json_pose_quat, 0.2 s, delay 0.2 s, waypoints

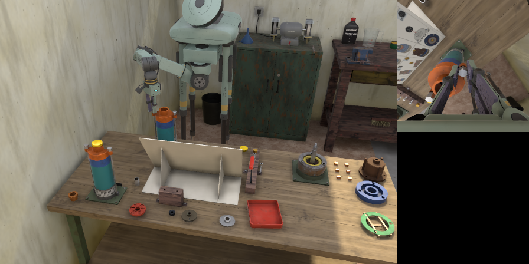R 632 -160 286, 0 0 -100, -67 -75 0, 17. Base. Camera 2137 407 1142, -83 -18 -53, -21 98 0
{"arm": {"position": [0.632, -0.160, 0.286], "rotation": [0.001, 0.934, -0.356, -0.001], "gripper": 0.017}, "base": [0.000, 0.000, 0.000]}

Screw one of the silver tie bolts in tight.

{"arm": {"position": [0.631, -0.160, 0.286], "rotation": [0.000, 0.706, -0.708, -0.001], "gripper": 0.008}, "base": [0.001, 0.000, 0.000]}
